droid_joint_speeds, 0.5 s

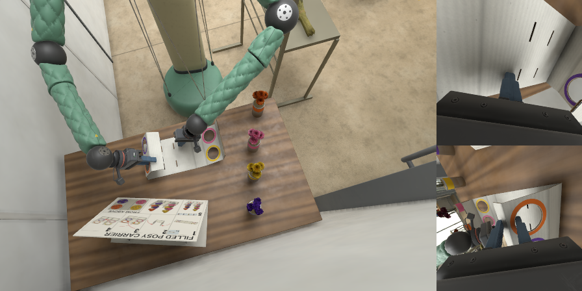R joints 46 24 -51 67 -95 74 16, 893 -85 125, -8 63 -78, 10 -77 -63, 27. L joints 59 30 -94 80 88 -39 -132, 789 20 17, 6 -53 -85, 10 -84 53, 0. Torso joints 938. Base. Camera 1168 248 1059, -32 -4 -95, 9 99 -7

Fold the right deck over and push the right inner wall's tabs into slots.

[0.00, 0.01, -0.03, -0.04, -0.03, -0.01, -0.03, 0.92, 0.00, 0.00, 0.00, 0.00, 0.00, 0.00, 0.00, 1.00, 0.000, 0.000, 0.000, 0.000]
